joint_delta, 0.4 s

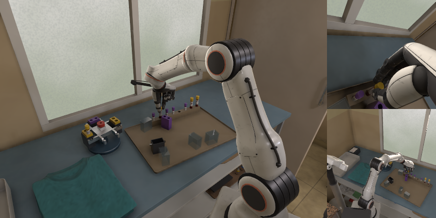R joints 27 27 93 -61 48 68, 630 -394 111, 1 -6 -100, 26 -96 6, 9, tips 22 50 176, 34 81 178, 8 82 178, -14 58 85, -30 57 77. Torso joints 512. Base. Camera 121 467 709, 42 -74 -52, -87 -50 1

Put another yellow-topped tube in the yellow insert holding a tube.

R501482485519526456491t501510497i499496499m500496498r500502495l500501496 B500500500
